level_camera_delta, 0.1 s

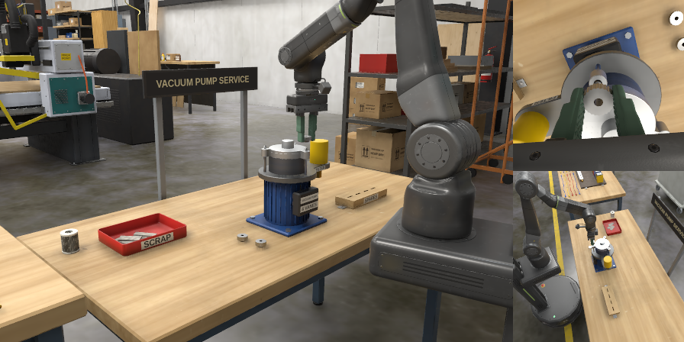R 141 239 1307, 0 100 0, -86 0 -52, 27. Base. Camera 514, 0 25 97, 100 0 0

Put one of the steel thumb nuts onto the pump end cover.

R501513501500499500492 B500500500
